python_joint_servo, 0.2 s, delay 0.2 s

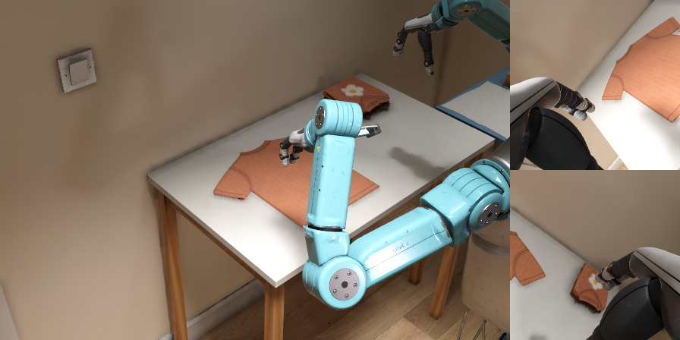R joints 114 5 -57 87 58 -115 67, 544 -2 326, 0 0 -100, 100 0 0, 96, tips 15 -12 123, 21 106 124, 4 106 125. L joints 14 73 58 127 90 -114 24, 355 439 272, 0 0 -100, -100 0 0, 96, tips 15 12 123, 21 -106 124, 4 -106 125. Torso joints 180. Base. Camera -517 1073 1097, 69 -40 -60, -51 -86 0
right.servo_j([1.991, 0.088, -0.999, 1.524, 1.015, -2.009, 1.169])
right.gripper.move(0.096)
right.move_thumb(0.015, -0.012, 0.123)
right.move_index(0.021, 0.106, 0.124)
right.move_middle(0.004, 0.106, 0.125)
left.servo_j([0.243, 1.266, 1.015, 2.225, 1.578, -1.983, 0.424])
left.gripper.move(0.096)
left.move_thumb(0.015, 0.012, 0.123)
left.move_index(0.021, -0.106, 0.124)
left.move_middle(0.004, -0.106, 0.125)
torso.move(0.180)
base.move(0.000, 0.000, 0.000)

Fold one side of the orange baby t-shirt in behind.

right.servo_j([1.992, 0.086, -0.999, 1.524, 1.015, -2.012, 1.169])
left.servo_j([0.244, 1.265, 1.017, 2.224, 1.579, -1.985, 0.424])
base.move(0.048, 0.086, 0.101)
